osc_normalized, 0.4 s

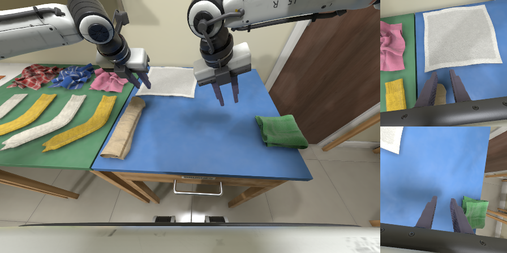R 486 -129 896, 19 -38 -91, -6 -92 38, 34. L 588 184 886, 48 -2 -88, -4 -100 0, 32. Base. Head 0 52. Camera 145 0 1181, 62 0 -78, 0 -100 0

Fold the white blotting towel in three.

[0.269, 0.321, -0.038, 0.257, -0.241, 0.093, 0.47, 0.096, 0.099, -0.086, 0.002, -0.132, 0.001, 0.46, 0.000, 0.000, 0.000, 0.000, 0.000]
